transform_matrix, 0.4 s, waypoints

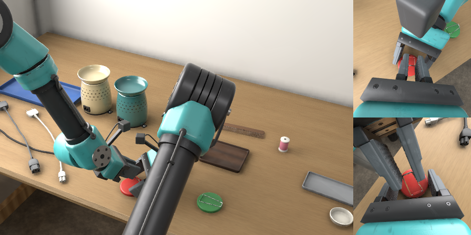R 543 -18 24, -49 68 -55, 81 58 -1, 69. L 538 -13 73, 58 -47 -67, -63 -78 1, 18. Camera -238 -430 881, 76 28 -59, 37 -93 3
right matrix: -0.317 0.813 -0.489 0.543 0.450 0.583 0.676 -0.018 0.835 -0.006 -0.551 0.024; gripper: 0.069
left matrix: 0.518 -0.632 0.576 0.538 -0.418 -0.775 -0.474 -0.013 0.746 0.005 -0.665 0.073; gripper: 0.018

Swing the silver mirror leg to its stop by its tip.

right matrix: -0.317 0.812 -0.491 0.542 0.447 0.584 0.677 -0.017 0.836 -0.005 -0.548 0.024; gripper: 0.064
left matrix: 0.497 -0.632 0.594 0.542 -0.403 -0.775 -0.487 -0.016 0.768 0.003 -0.640 0.075; gripper: 0.015
